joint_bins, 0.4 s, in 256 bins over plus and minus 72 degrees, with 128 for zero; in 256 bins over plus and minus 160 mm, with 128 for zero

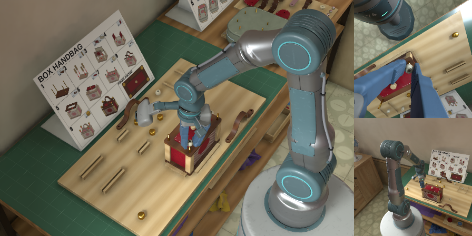R joints -13 7 135 3 36 47, 379 85 179, 3 4 -100, 60 80 5, 18. Torso joints 176. Camera -260 774 1404, 45 -46 -76, -71 -70 0

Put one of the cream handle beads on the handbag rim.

128 129 130 128 123 128 1 128
